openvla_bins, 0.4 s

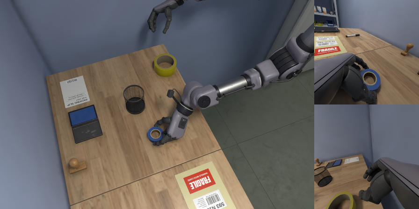R 8 -329 1138, -13 95 27, -99 -15 7, 33, tips 15 22 124, 23 71 125, 5 71 125, -13 71 122, -33 72 109. L 0 117 1005, -67 37 64, -4 -88 47, 40, tips 15 -9 125, 24 -84 126, 5 -43 73, -11 -40 65, -27 -38 59. Camera 925, -1 -53 -85

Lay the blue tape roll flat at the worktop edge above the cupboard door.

128 128 128 128 128 128 89 128 128 128 128 128 128 128 128 128 128 128 128 128 128 128 128 128 128 128 128 128 90 128 122 128 128 135 128 128 128 128 128 128 128 128 128 128
